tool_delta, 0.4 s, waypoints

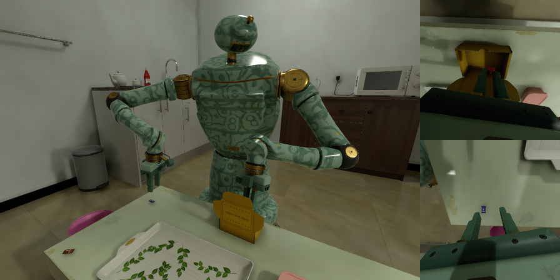R -241 391 725, -10 99 4, -28 1 -96, 42. L 133 399 591, -15 97 -17, 73 0 -68, 15. Base. Camera 495, 0 26 97, 100 1 0

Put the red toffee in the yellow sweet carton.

R475470544502497522500 L496454517495502478485 B500500500
